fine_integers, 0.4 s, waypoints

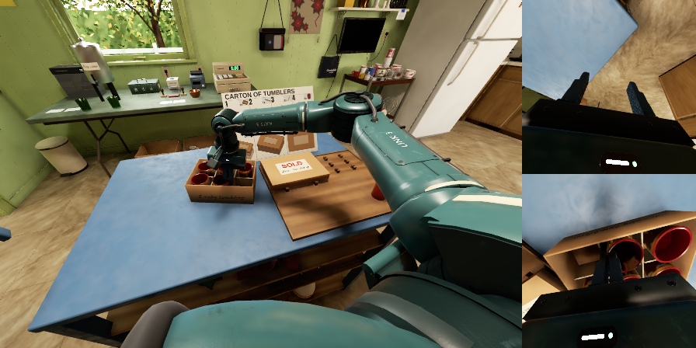R 544 -139 73, 5 7 -100, 49 87 9, 4. L 445 328 198, 27 0 -96, -24 97 -7, 68. Base. Head -27 40. Camera 105 -38 473, 68 -35 -65, -45 -89 0
54352,-13917,7299,7958,30082,1261,392,44484,32761,19757,-3682,28493,-557,6837,0,0,0,-4705,7017

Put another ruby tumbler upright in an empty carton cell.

54355,-13918,7294,7956,30078,1265,1892,44466,32764,19787,-3682,28491,-556,6837,0,0,0,-4699,7018
